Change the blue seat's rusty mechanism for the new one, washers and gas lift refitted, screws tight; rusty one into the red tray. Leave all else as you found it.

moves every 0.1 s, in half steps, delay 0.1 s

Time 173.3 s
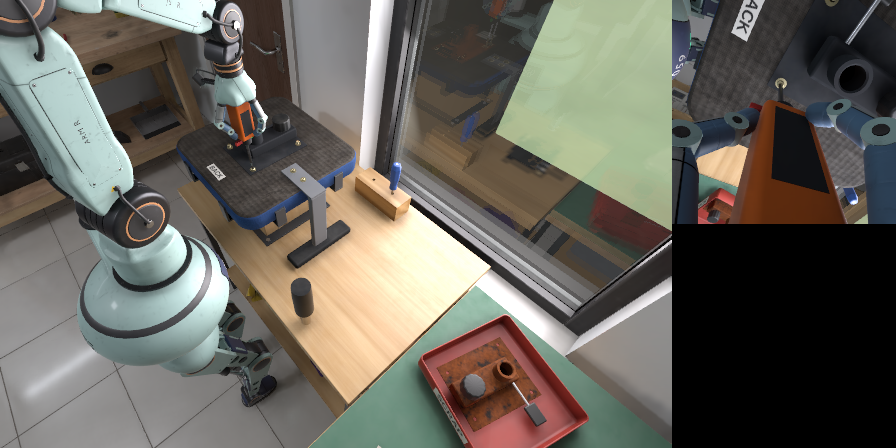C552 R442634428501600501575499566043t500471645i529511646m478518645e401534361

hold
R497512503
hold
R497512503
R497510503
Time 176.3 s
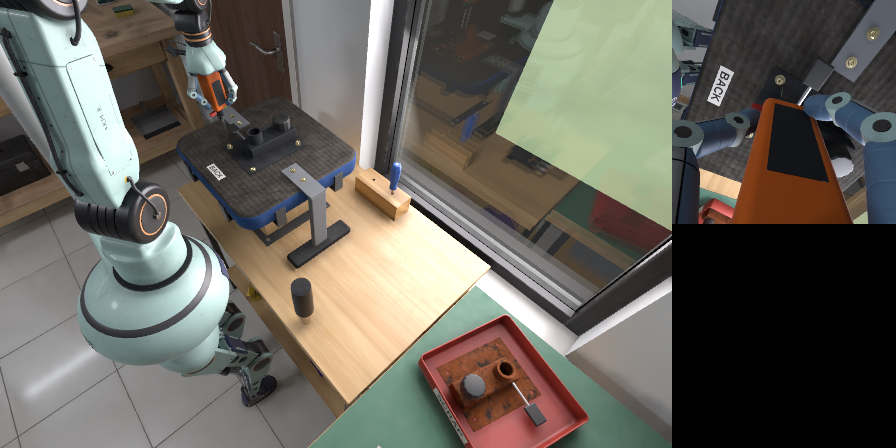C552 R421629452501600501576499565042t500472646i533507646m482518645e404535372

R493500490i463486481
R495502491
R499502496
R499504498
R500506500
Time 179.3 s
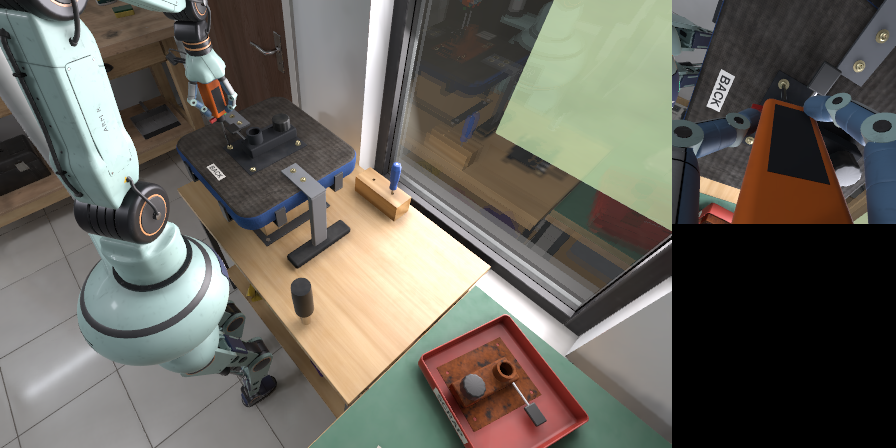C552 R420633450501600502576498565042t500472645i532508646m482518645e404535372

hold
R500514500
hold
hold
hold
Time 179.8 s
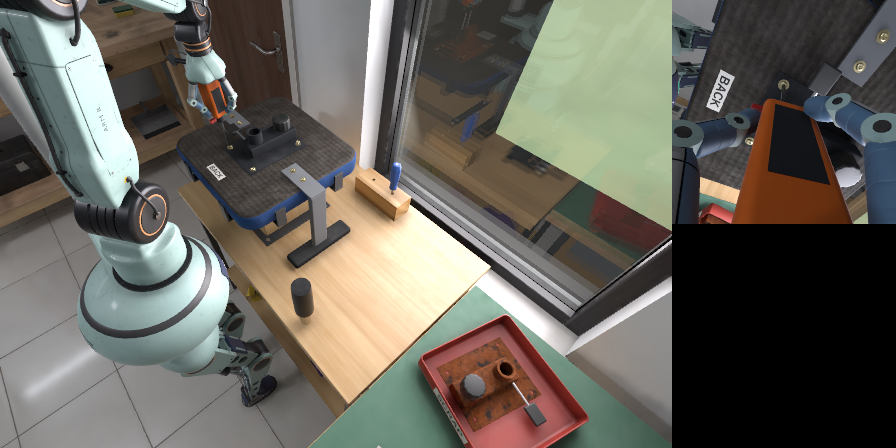C552 R420634450501600502576498565042t500472645i532508646m482518645e404535372

hold
hold
hold
hold
Ri458494481m520478484
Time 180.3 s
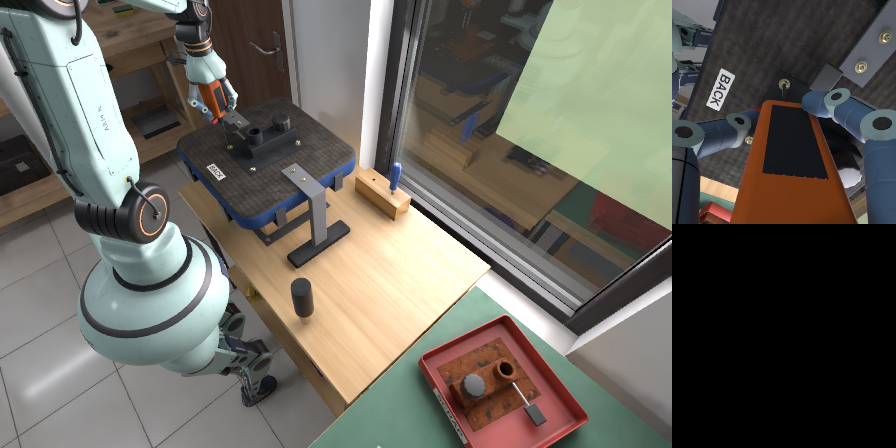C552 R421634450501600501575499566041t500473645i535504645m485518644e404535373

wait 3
R498502501i457495481m520477485
R498494501500502500500
R500490500500490500500
R499488498501476502500
R499484498501470502500
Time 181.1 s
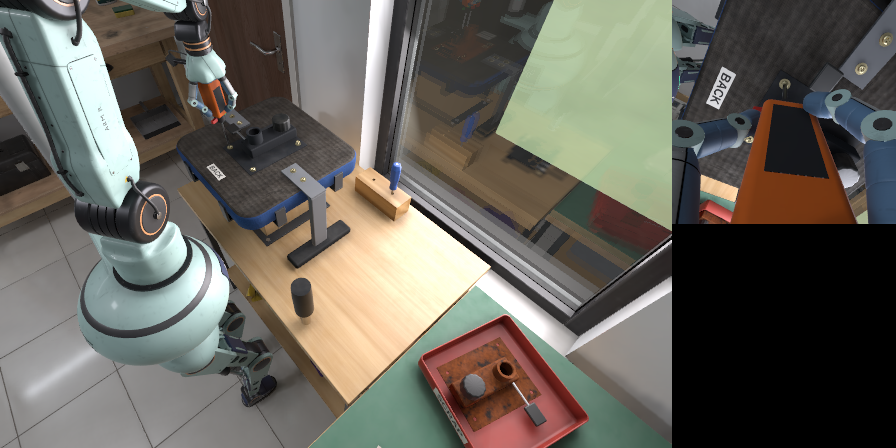C552 R420634450501600500572499569041t500473645i534506646m484517645e404535372

R499480498500472500500i458492480m523479483
R499480498502482499500i462487480m526481481
hold
Ri467483481m532484479
hold
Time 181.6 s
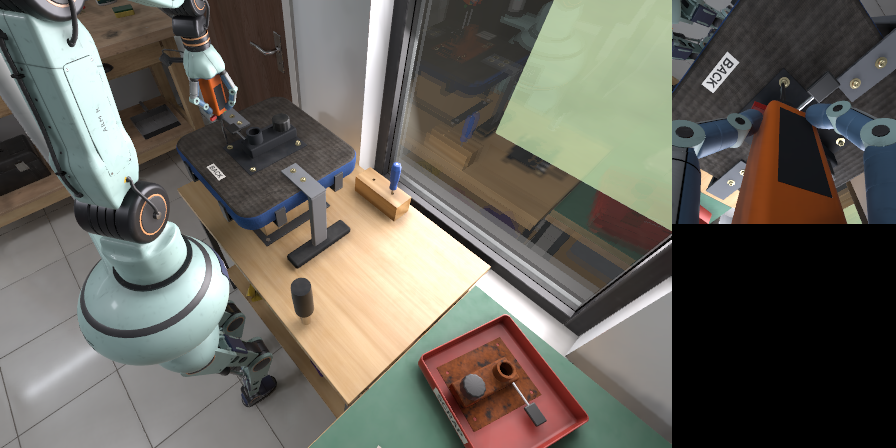C552 R420631450501600502556498583040t500473645i527512646m476513646e404535371

hold
Ri467483481m532484480
R500486500
R502464501
R516456512498504501500
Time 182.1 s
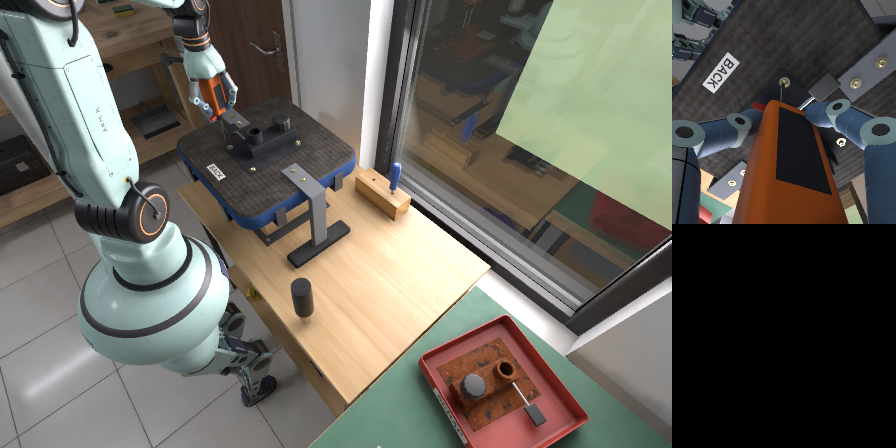C552 R420630450501600502557498582040t500473645i528511646m477514646e404535371

R540468530499510502500
R561486547499514502500
R575494558498516501500
R579498561500518500500
R580500563501518502500
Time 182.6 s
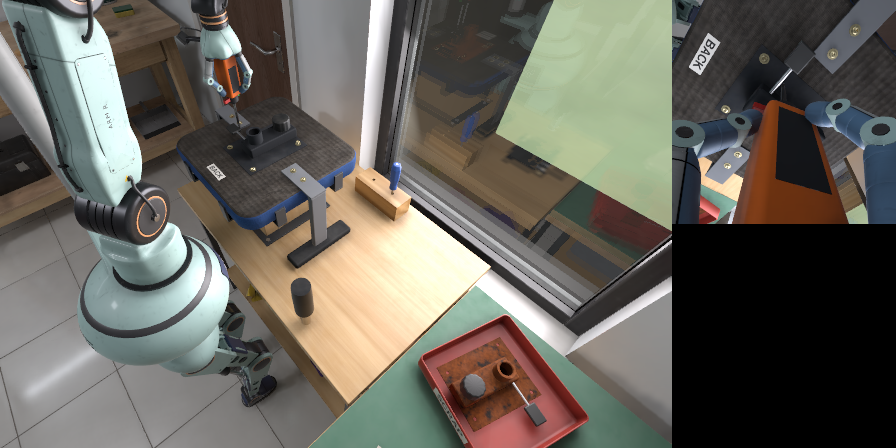C552 R432623459499600500564500577040t500473645i528511646m477514646e408537380

R578502561501518502500i467483481m532485480
R575504558500518500500
R558516544500514500500
R529534523
R508534506501502498500m530484481
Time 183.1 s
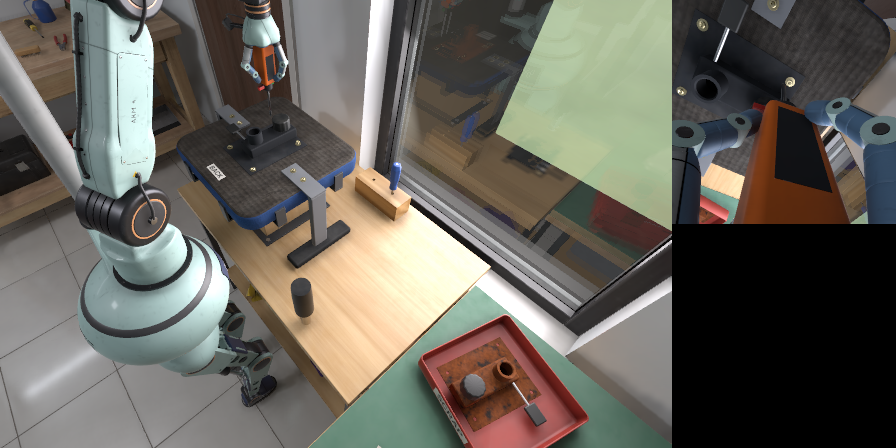C552 R452625474497600500576502565040t500473645i529510646m478515646e418545397

hold
R499500498
R500498500
hold
hold
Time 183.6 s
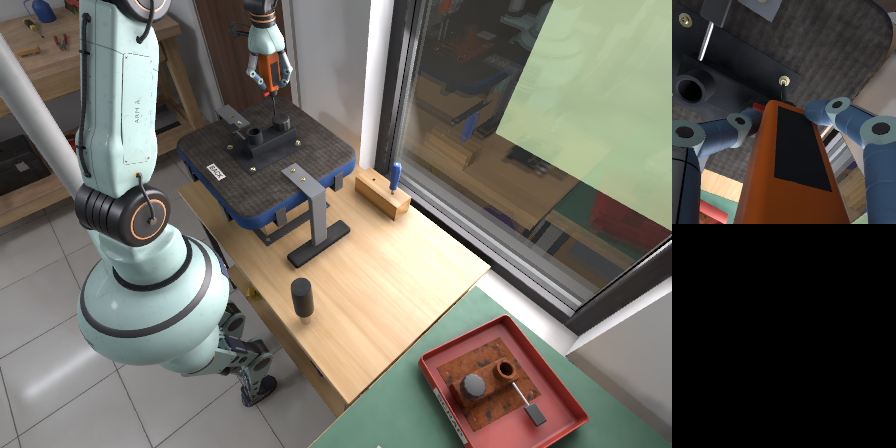C552 R453629475498600500576501565040t500473645i529510646m478515646e419546399

hold
hold
R498498501
Ri465485481
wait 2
R501504498
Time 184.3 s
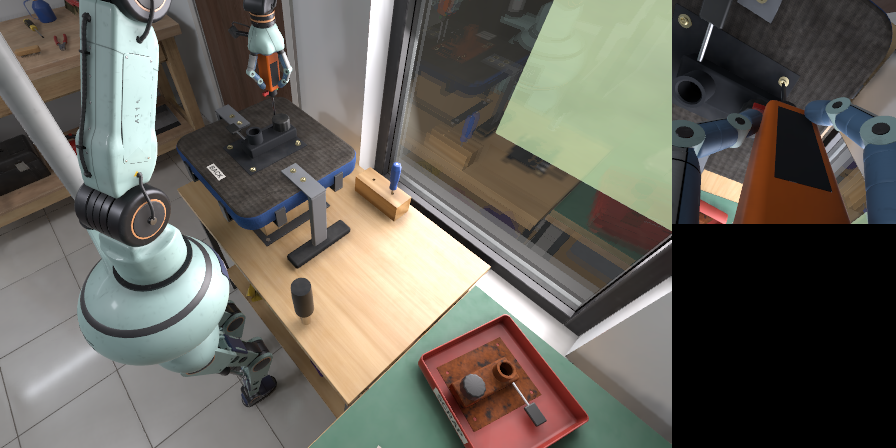C552 R453629475498600500576501565040t500473645i529510646m478515646e419546399

R503510497
R501512498
R500510500
R500508500
R500508500
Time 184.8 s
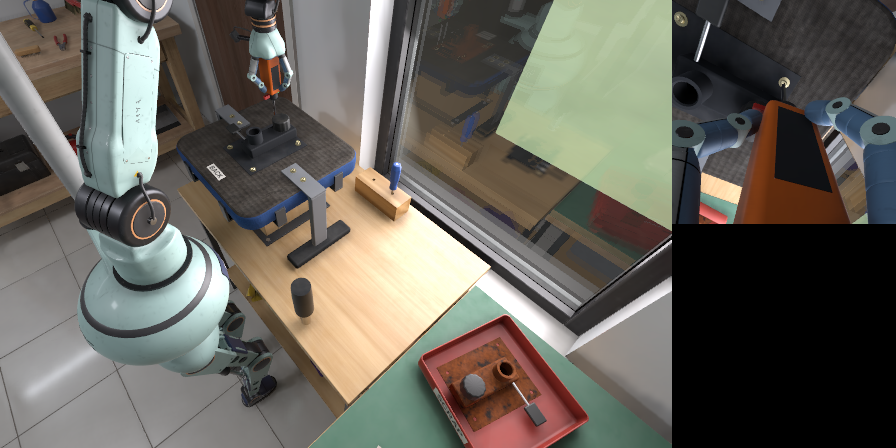C552 R453632475498600500576501565040t500474645i529510646m478515645e419546399

hold
R500508500
hold
hold
R500512500i465485481m529483482
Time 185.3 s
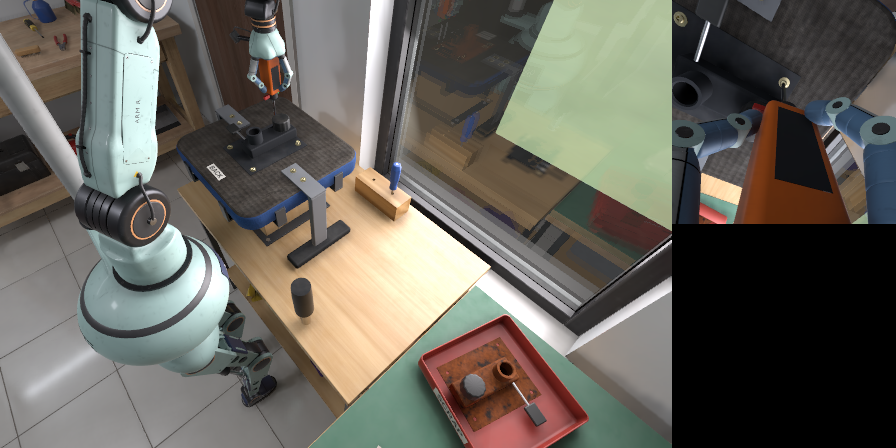C552 R453632475498600500576501565040t500474645i529510646m478515645e419546399

R500514500
R500516500
R500518500
hold
Ri464486481m528482482
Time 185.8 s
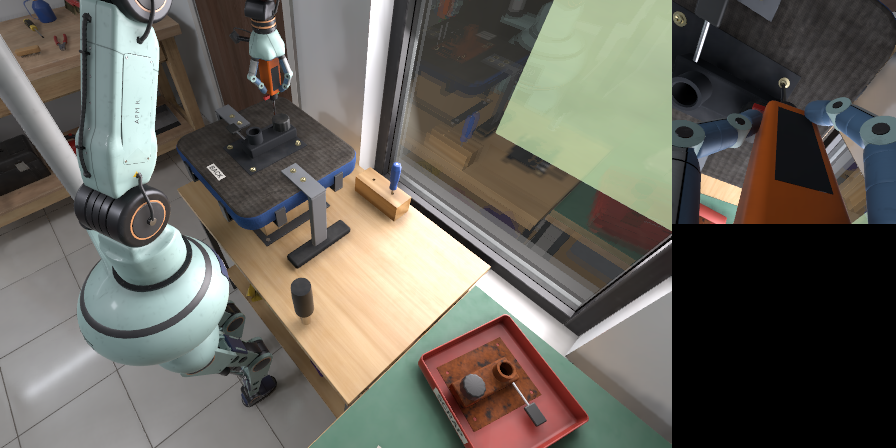C552 R453632475498600501576501565040t500474645i529510646m478515645e419546399

R501518502
hold
hold
hold
R500518500
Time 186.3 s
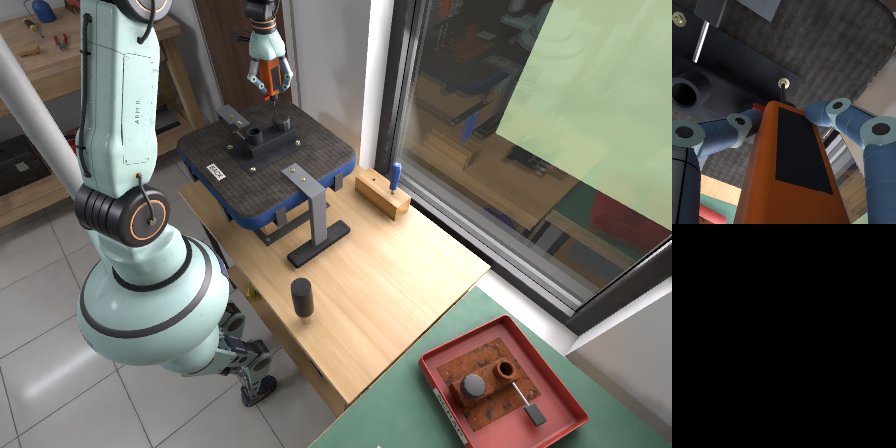C552 R453633475498600501576501565040t500474645i529511646m478514645e419547400

hold
hold
hold
hold
hold
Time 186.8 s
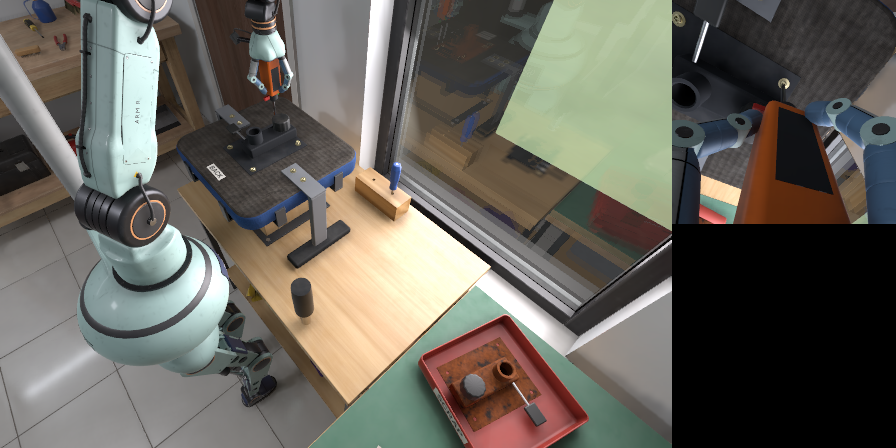C552 R453633475498600501576501565040t500474645i529511646m478514645e419547400

R500518500
hold
hold
hold
hold
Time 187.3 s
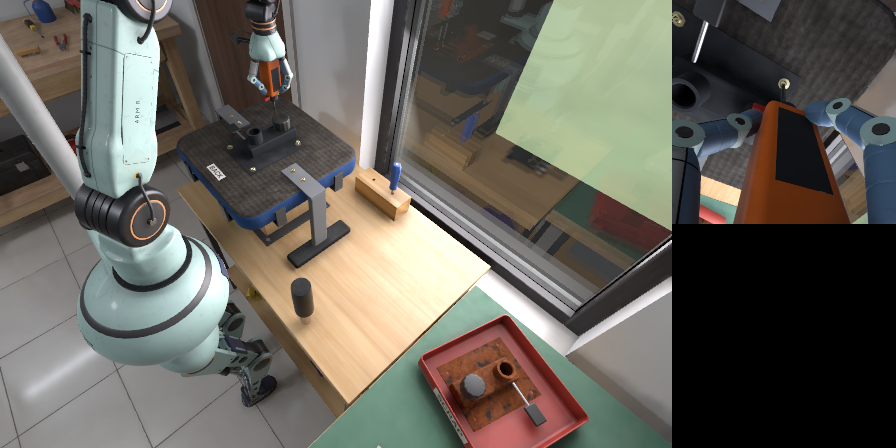C552 R453633475498600501576501565040t500474645i529511646m478514645e419547400

hold
hold
hold
hold
R501514502
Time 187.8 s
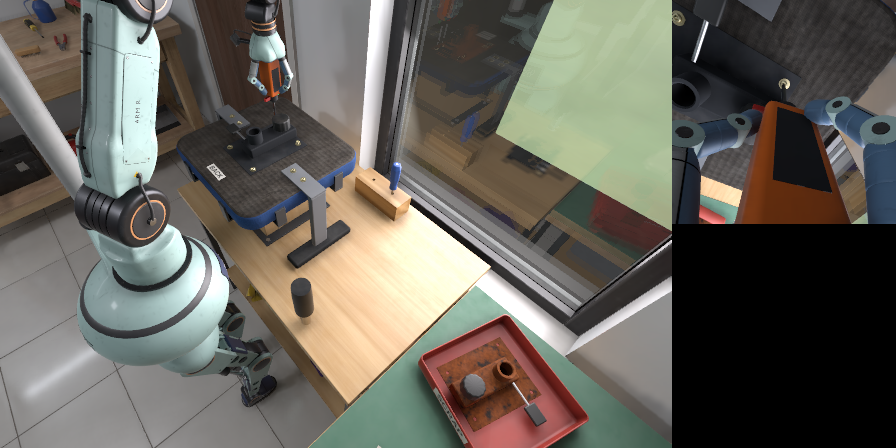C552 R453634475498600501576501565040t500474645i530509646m479516645e419547400

R501514502i462489481m526479483
hold
Ri459493481m522476484
hold
Ri458494481m521476484
R499504504
